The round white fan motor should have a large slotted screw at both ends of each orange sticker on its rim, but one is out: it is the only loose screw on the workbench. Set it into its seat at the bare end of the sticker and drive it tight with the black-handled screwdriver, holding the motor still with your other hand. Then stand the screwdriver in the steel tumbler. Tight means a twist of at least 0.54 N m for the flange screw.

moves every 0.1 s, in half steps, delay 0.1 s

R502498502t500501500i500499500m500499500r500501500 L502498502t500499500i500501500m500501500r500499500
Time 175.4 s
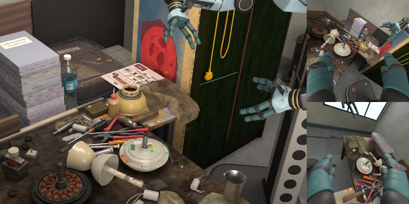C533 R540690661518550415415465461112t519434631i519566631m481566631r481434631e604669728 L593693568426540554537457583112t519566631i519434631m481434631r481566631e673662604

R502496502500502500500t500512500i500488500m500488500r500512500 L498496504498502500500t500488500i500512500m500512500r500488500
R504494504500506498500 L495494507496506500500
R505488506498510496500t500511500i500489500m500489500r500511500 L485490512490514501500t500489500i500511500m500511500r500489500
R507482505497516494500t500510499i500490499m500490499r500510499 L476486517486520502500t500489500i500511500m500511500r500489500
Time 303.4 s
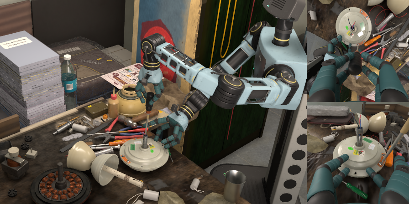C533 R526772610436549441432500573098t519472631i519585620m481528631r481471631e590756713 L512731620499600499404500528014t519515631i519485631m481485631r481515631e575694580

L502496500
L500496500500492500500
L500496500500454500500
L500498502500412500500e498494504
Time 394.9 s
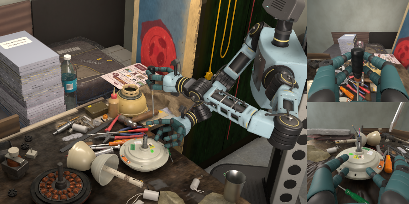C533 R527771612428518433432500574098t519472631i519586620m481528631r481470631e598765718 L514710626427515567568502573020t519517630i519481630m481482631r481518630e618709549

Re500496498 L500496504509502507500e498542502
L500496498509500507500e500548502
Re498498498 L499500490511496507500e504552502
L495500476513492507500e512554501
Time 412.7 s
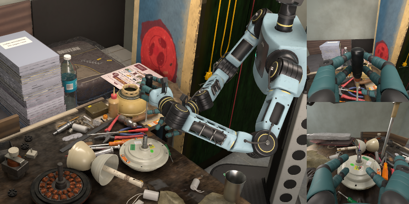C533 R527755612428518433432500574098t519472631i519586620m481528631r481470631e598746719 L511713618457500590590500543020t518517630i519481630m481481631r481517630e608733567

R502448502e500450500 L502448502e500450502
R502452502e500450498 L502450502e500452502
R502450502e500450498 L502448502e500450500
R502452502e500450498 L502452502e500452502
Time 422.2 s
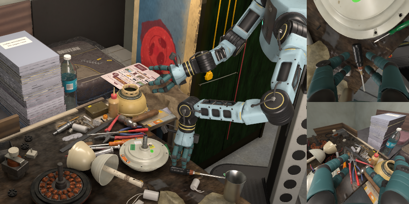C533 R515731648411544490489500599098t519472631i519586620m481527631r481470631e601716720 L546775586496599490544511589035t519526631i519474631m481475631r481526631e613694560

L519486508505604491500
L521486508505610491500
L521486508505610491500
L523488508505612491500
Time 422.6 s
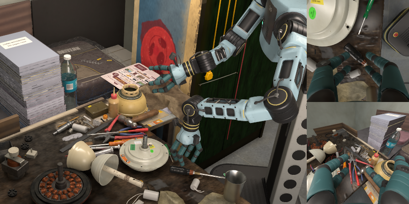C533 R515731648411544490489500599098t519472631i519586620m481527631r481470631e601716720 L549773587496600495590506544035t519526631i519474631m481475631r481526631e614689557

L521488506505612491500
L522490502505612491500
L522494498505612491500
L523498493505612493500
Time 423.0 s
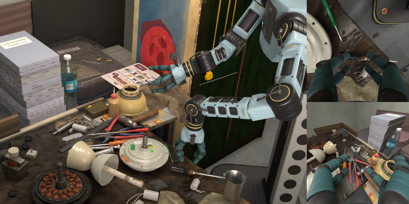C533 R515731648411544490489500599098t519472631i519586620m481527631r481470631e601716720 L553771588499600500597501477035t519526631i519474631m481475631r481526631e615685555

L523502489503612494500
L525506485503610494500
L525506485503610494500
L525506485503612494500
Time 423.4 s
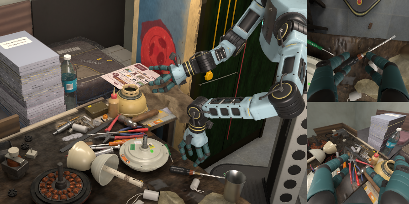C533 R515731648411544490489500599098t519472631i519586620m481527631r481470631e601716720 L557772585504600501561499421035t519526631i519474631m481475631r481526631e615682554

L525506485501610494500
L523510487501604494500
L521514488502590496500
L513520493502566496500
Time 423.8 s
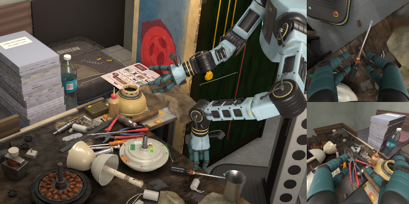C533 R515731648411544490489500599098t519472631i519586620m481527631r481470631e601716720 L561774583507600499502499400035t519526631i519474631m481475631r481526631e616681553

L510526495502544498500
L506526499
L504520500
L502512502
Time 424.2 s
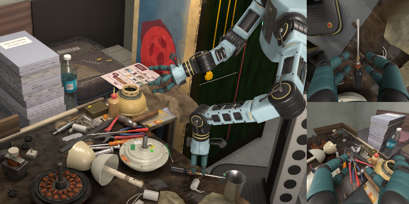C533 R515731648411544490489500599098t519472631i519586620m481527631r481470631e601716720 L562779582508600499483500402035t519526631i519474631m481475631r481526631e615683554

hold
L502500502
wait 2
L500502502t500497499i500503499m500503499r500496499
L500506502498500498500t500493498i500509498m500510497r500490497
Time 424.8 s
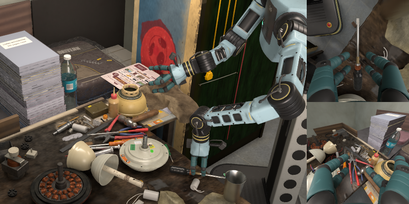C533 R515731648411544490489500599098t519472631i519586620m481527631r481470631e601716720 L562780582508600499483500401035t519525631i519474631m481475631r481526631e615683554

L498510502498502496500t500497499i500503499m500504499r500496499
L496514502499502494500t500494499i500509498m500510498r500490498
L494518503499500494500t500502501i500498501m500497501r500503501e483516514
L494520503
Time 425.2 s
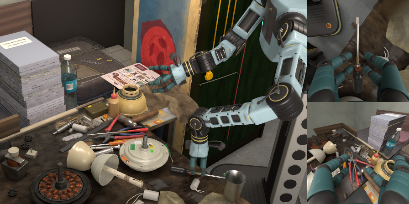C533 R515731648411544490489500599098t519472631i519586620m481527631r481470631e601716720 L561782582511599498482500402022t519519630i519481629m481483629r481517629e614686556

L494516503498500496500i500496502m500494502
L496510502m500497501r500503501
L498504502
hold
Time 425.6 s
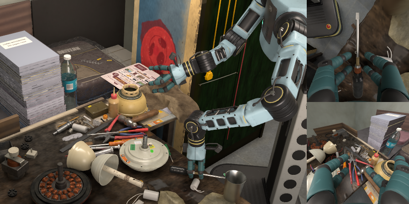C533 R515731648411544490489500599098t519472631i519586620m481527631r481470631e602716720 L560785582513599498482500402029t519522631i519478631m481478631r481522631e612688558

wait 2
Lm500503501r500496501
hold
Lm500504500r500496500
Lm500505500r500495500
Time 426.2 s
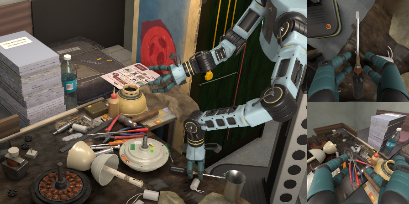C533 R515731648411544490489500599098t519472631i519586620m481527631r481470631e602716720 L560785582513599497482500402029t519523631i519477631m481480632r481520632e612688558

Lm500505499r500494499
Lm500505499
Lm500505499r500494499
Lr500494499
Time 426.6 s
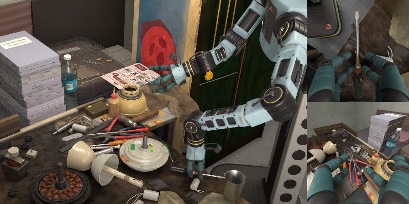C533 R515731648411544490489500599098t519472631i519586620m481527631r481470631e602716720 L560785582513599497482500402029t519523631i519477631m481484631r481515632e612688558

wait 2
R502496502 L502496502m500505499
R502486502e500488498 L502486502e498488500
R502470502e500472498 L502470502e498472500
R502454502e500456498 L502452502e498456500
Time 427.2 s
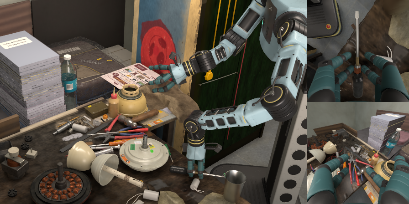C533 R515729648411544490489500599098t519472631i519586620m481527631r481470631e602714720 L560783582513599497482500402029t519523631i519477631m481484632r481515632e612686558

R502440504e498448496 L502438502e500446498
R502436504e498446496 L502434502e502444498
R502440502e498446496 L502438502e500446498
R502446502e498446496 L502446500e498450500
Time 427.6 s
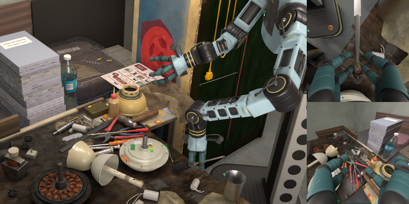C533 R515719648411544490489500599098t519472631i519586620m481527631r481470631e601705720 L560772582513599497482500402029t519523631i519477631m481484632r481515632e612677557

R502450502e498446498 L500448500e498450502
R502446502e498446498 L500446500e498450502
R502446502e498446498 L502444502e498448500
R502446502e500448496 L502446502e498448500
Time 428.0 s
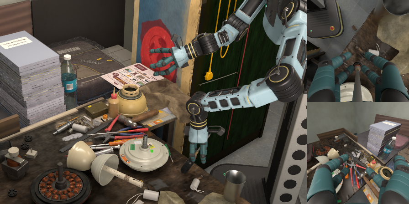C533 R515710648411544490489500599098t519472631i519586620m481527631r481470631e601696720 L560763582513599497482500402029t519523631i519477631m481484632r481515632e612667557

R502448504e500448496 L502448502e498450500
R502448504e500448498 L502448502e498452502
R502454502e500448498 L502454502e498454504
R502468502e500454498 L502466502e496464504
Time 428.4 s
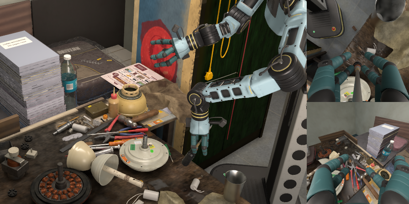C533 R515701648411544490489500599098t519472631i519586620m481527631r481470631e602687720 L560754582513599497482500402029t519523631i519477631m481484632r481515632e612658557

R502484502
hold
hold
hold
hold
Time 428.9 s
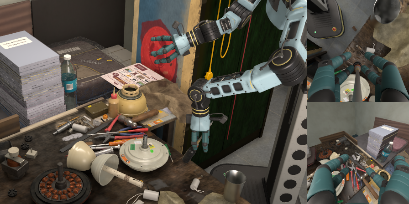C533 R515699648411544490489500599098t519472631i519586620m481527631r481470631e602684720 L560753582513599497482500402029t519523631i519477631m481484632r481515632e612656558

L504492500498506498500
L506488495496514496500
L509482489493526491500
L512476485489536487500
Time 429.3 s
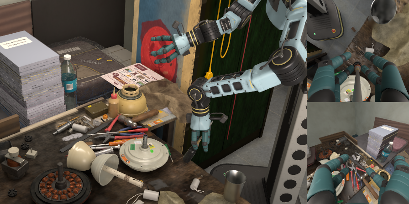C533 R515699648411544490489500599098t519472631i519586620m481527631r481470631e602684720 L561751581515599494475498403029t519523631i519478631m481484632r481515632e611655558

L514472482486546483500
L516468480486550483500
L518468478484552482500
L518468478484552482500
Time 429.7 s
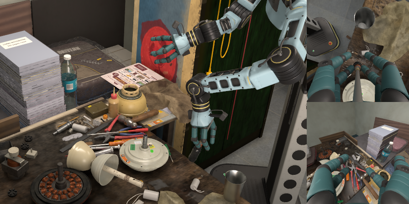C533 R515699648411544490489500599098t519472631i519586620m481527631r481470631e602684720 L564746577522596481448495415029t519523631i519478631m481484632r481515632e610654557

L518468478484554482500
L518468478484554482500
L518468478484554482500
L520468478484552482500
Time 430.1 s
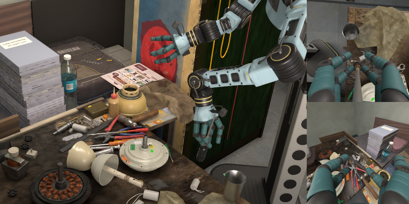C533 R515699648411544490489500599098t519472631i519586620m481527631r481470631e602684720 L566741572523591465422495437029t519523631i519478631m481484632r481515632e610652557

L522470478482552484500
L524474479480552486500
L530482481477552490500
L536488482473550495500
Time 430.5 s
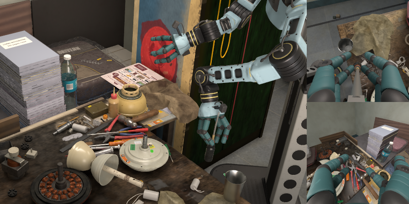C533 R515699648411544490489500599098t519472631i519586620m481527631r481470631e602684720 L570736568517584448406498466029t519523631i519478631m481484632r481515632e611650555

L540492480472550497500
L542494481472550499500
L544494481472550499500
L544496481472550501500
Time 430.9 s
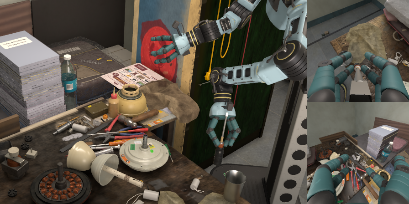C533 R515699648411544490489500599098t519472631i519586620m481527631r481470631e602683720 L577735564499573432400496497029t519523631i519478631m481484632r481515632e615649554

L544496481470550501500
L544496479470550501500
L542498481472548501500
L540500482476544503500
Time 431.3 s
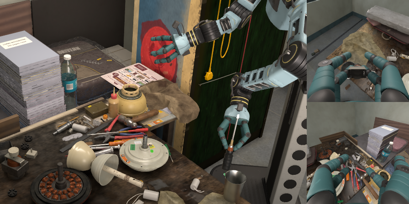C533 R515699648411544490489500599098t519472631i519586620m481527631r481470631e602683720 L583735560477560424404498528029t519523631i519478631m481484632r481515632e619648552

L534504484480538504500
L529508489484532504500
L521508492488524503500
L518506496492516503500
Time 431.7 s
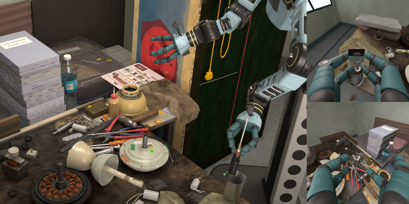C533 R515699648411544490489500599098t519472631i519586620m481527631r481470631e602683720 L588736557460552425412500547029t519523631i519478631m481484632r481515632e622648552

hold
hold
L502498500
hold
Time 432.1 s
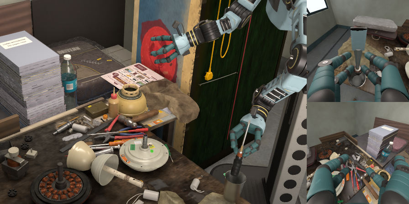C533 R515699648411544490489500599098t519472631i519586620m481527631r481470631e602683720 L589736557457550425413500550029t519523631i519478631m481484632r481515632e622649552

hold
hold
L502500502502500500500
L502502500506500497500
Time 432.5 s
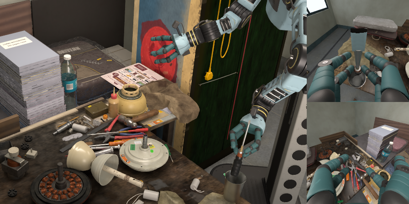C533 R515699648411544490489500599098t519472631i519586620m481527631r481470631e602683720 L589736557457551425413500550029t519523631i519478631m481484632r481515632e622648552

L500508498511500493500
L499512494517500490500
L499518494519500488500
L500524496521500488500
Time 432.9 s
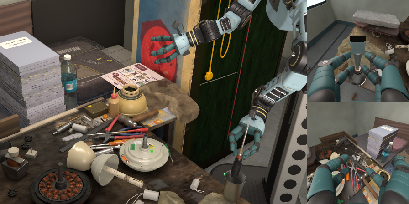C533 R515699648411544490489500599098t519472631i519586620m481527631r481470631e602683720 L589739556460559430413500550029t519523631i519478631m481484632r481515632e623645551

L500534496517500490500
L500542498515500492500
L502550500511500495500
L502556502508500495500
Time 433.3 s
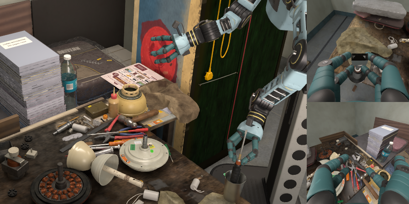C533 R515699648411544490489500599098t519472631i519586620m481527631r481470631e602683720 L589747555463567436413499550029t519523631i519478631m481484632r481515632e623645551

L502558502
L502558502
L502550502
L502542504
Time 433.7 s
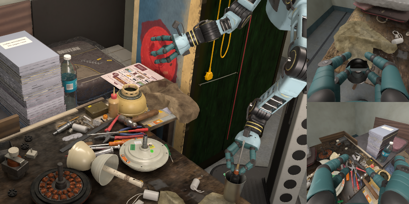C533 R515699648411544490489500599098t519472631i519586620m481527631r481470631e602683720 L589757555464569437413500550029t519523631i519478631m481484632r481515632e621653554

L502530504
L502520504
L502512502
L502508502
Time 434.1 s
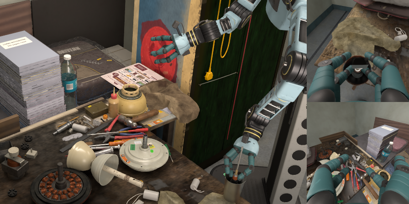C533 R515699648411544490489500599098t519472631i519586620m481527631r481470631e602683720 L589762555464569437413500550029t519523631i519478631m481484632r481515632e620657556

hold
hold
hold
L502500502
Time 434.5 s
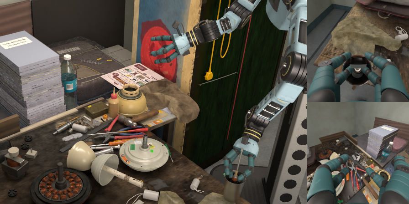C533 R515699648411544490489500599098t519472631i519586620m481527631r481470631e602683720 L589763555464569437413500550029t519523631i519478631m481484632r481515632e620657556

L502502502
hold
L502502502
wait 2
Lm500504499r500498499
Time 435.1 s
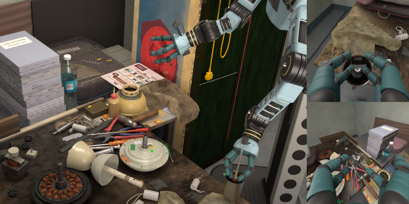C533 R515699648411544490489500599098t519472631i519586620m481527631r481470631e602683720 L589763555464569437413500550029t519523631i519478631m481484632r481514632e620657556

Lm500501500r500499500
Lt500501500i500499500m500499500r500501500
Lt500498500i500502500
hold
hold
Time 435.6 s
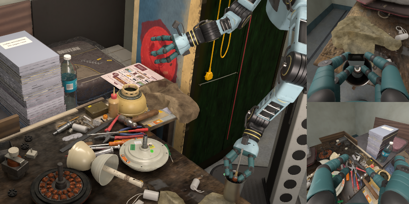C533 R515699648411544490489500599098t519472631i519586620m481527631r481470631e602683720 L589763555464569437413500550026t519521631i519479631m481484632r481514632e620657556

L500500502t500502500i500497500m500495500r500505500
L500498502t500503500r500506500
Lm500494500r500506500
L502498502m500494500r500506500
L502496502r500506501
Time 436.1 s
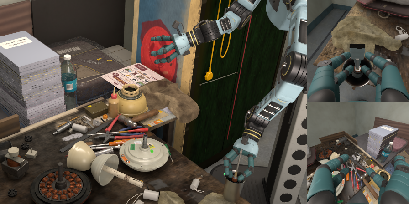C533 R515699648411544490489500599098t519472631i519586620m481527631r481470631e602683720 L589763555464569437413500550032t519524631i519476631m481482631r481517631e620657556

L502496502m500495501
L502492502r500504501
L502490502
L502486502
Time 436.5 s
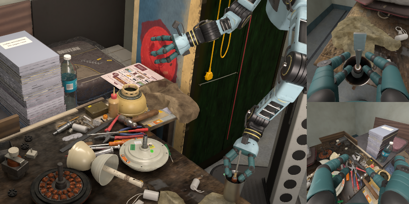C533 R515699648411544490489500599098t519472631i519586620m481527631r481470631e602683720 L589762555464569437413500550032t519524631i519476631m481478632r481521632e620656556

L500484500m500498500r500502500
Lr500503499
Lm500499499r500502499
hold
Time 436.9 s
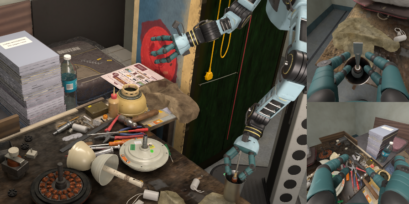C533 R515699648411544490489500599098t519472631i519586620m481527631r481470631e602683720 L589760555464569437413500550032t519524631i519476631m481476632r481524632e621655555

L502498502
hold
Lt500506500i500494500m500494500r500506500
L502494502t500518500i500482500m500482500r500518500
L504488504t500518500i500482500m500482500r500518500
L505480508r500515500
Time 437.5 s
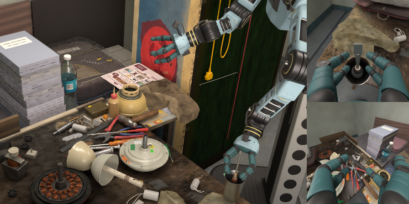C533 R515699648411544490489500599098t519472631i519586620m481527631r481470631e602683720 L589759555464569437413500550052t519534631i519467632m481468631r481531631e621654555

L507476511
L512470521r500503500
L519470530
L527470541
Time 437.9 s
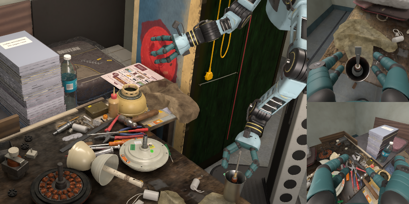C533 R515699648411544490489500599098t519472631i519586620m481527631r481470631e602683720 L590755558464569437413500550069t519543631i519457631m481457631r481543631e622652554

L531470549
L537464558496500502500
L539460562492500505500e495518509
L539456564489500507500
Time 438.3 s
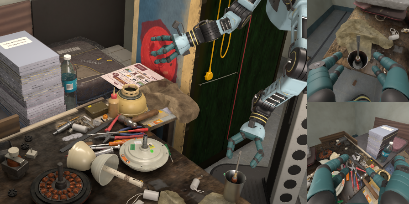C533 R515699648411544490489500599098t519472631i519586620m481527631r481470631e602683720 L595749566463568437413500550069t519543631i519457631m481457631r481543631e622653554

L537454562489500507500
L532462551490500505500
L522472538492500505500
L512484521494500503500
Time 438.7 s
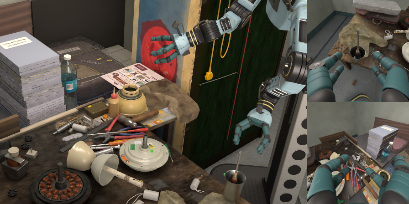C533 R515699648411544490489500599098t519472631i519586620m481527631r481470631e602683720 L601742576461563433413500550069t519543631i519457631m481457631r481543631e622657556

hold
hold
hold
hold
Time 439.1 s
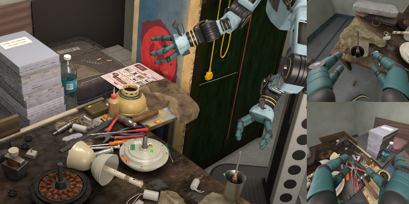C533 R515699648411544490489500599098t519472631i519586620m481527631r481470631e602683720 L602741578461562432413500550069t519543631i519457631m481457631r481543631e622658557

hold
L502500504
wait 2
L502500502
hold
